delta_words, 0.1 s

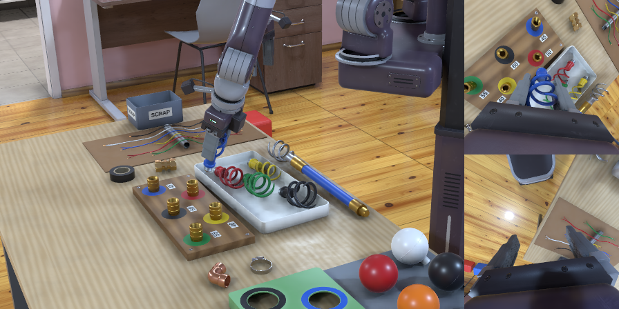R 51 625 2048, 0 100 0, -47 0 -88, 94. L -66 657 1559, -25 92 31, 48 -16 86, 44. Camera 803, -2 40 92, 100 4 0

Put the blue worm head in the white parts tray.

R right 0 tipaway 0 L right 56 down 11 near 23 tipaway 7 cw 8 tipleft 11 close 8
